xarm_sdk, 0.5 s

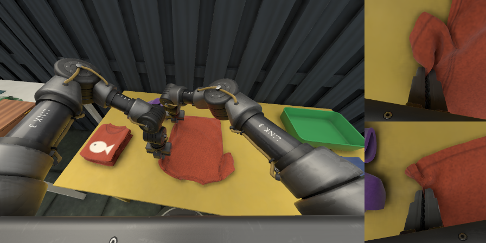R 644 36 817, 34 -5 -94, -14 -99 0, 2. L 397 104 817, 1 0 -100, -14 -99 0, 3. Base. Camera 126 0 1417, 65 0 -76, 0 -100 0
right.set_servo_cartesian([644.5, 36.2, 817.1, 180.0, -20.3, -8.2])
right.set_gripper_position(18)
left.set_servo_cartesian([396.9, 104.0, 816.7, 179.9, -0.4, -8.3])
left.set_gripper_position(26)
base.move(0.0, 0.0, 0.0)

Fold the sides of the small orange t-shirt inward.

right.set_servo_cartesian([644.1, 28.2, 833.9, 183.1, -19.9, -7.7])
right.set_gripper_position(0)
left.set_servo_cartesian([395.4, 90.0, 846.6, 179.8, 0.2, -7.8])
left.set_gripper_position(2)
base.move(0.2, 0.0, 0.0)
